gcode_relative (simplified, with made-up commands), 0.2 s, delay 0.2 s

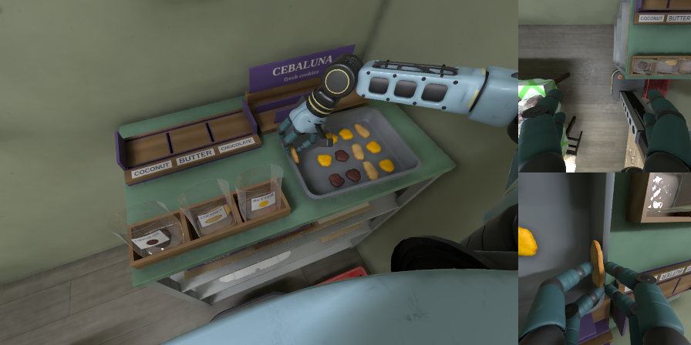R 470 -234 924, 13 36 -93, -3 93 36, 13, tips 19 -22 131, 19 7 131, -19 7 132, -19 -7 132. L 329 319 1221, 0 0 -100, 0 -100 0, 112, tips 19 66 131, 19 -66 131, -19 -66 131, -19 66 131. Base. Head -20 57. Camera 118 -24 1416, 51 -18 -84, -34 -94 0

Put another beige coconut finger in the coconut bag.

T1 G91 G1 X-0.6 Y0.8 Z6.6 A-2.8 B0.1 C0.0 S0.0
T1 M100 (thumb) 0.0 2.5 -0.7
T1 M100 (index) 0.0 -3.0 -1.5
T1 M100 (middle) 0.0 -3.5 -2.1
T1 M100 (ring) 0.0 3.5 -1.1
